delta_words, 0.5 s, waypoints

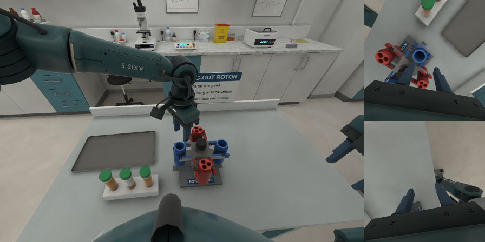R 369 289 154, 0 100 0, 8 0 -100, 53. L -1 338 316, 0 100 1, -54 -1 84, 47. Base. Camera 522, 0 67 74, 100 0 0

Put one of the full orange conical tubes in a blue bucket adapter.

R right 0 tipaway 0 L left 115 down 34 near 99 tipnear 1 B500500500
